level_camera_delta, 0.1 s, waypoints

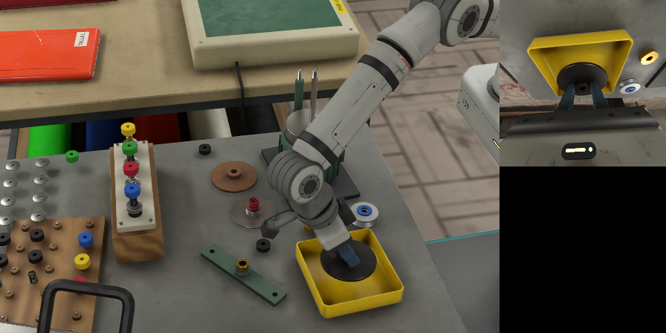R 169 949 907, 45 88 12, -27 0 96, 31. Base. Camera 1020, 0 64 77, 100 0 0

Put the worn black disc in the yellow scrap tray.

R501538500500500500469 B500500500
